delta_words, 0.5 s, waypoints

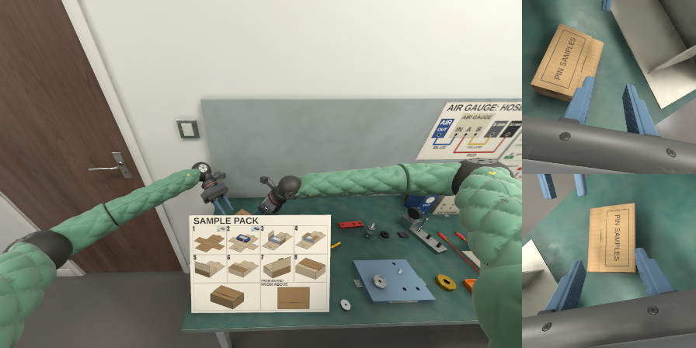R -19 542 535, -59 78 19, 43 12 90, 60. L -149 549 550, 56 64 -52, -56 -17 -81, 36. Base. Camera 649, 0 54 84, 100 0 0

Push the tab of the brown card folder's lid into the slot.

R right 83 up 54 away 3 tipaway 1 ccw 20 tipleft 6 close 1 L left 72 up 46 near 19 tipaway 0 open 24 B500500500
